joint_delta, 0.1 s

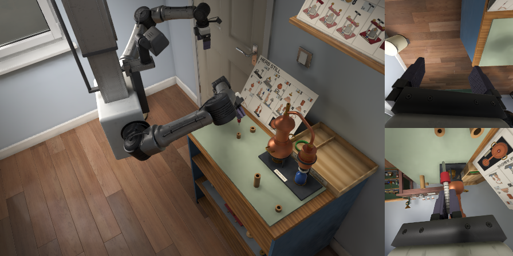R joints 117 15 -121 102 -97 98 -40, 544 -132 1036, 34 -62 -71, 88 48 0, 8. L joints 132 49 -116 91 117 -97 38, 516 326 1190, 0 0 -100, 0 -100 0, 94. Torso joints 279. Base. Camera 78 -1116 2115, 15 67 -73, 95 -30 -8

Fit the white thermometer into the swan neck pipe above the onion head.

R540526514480514516435493 B500500500
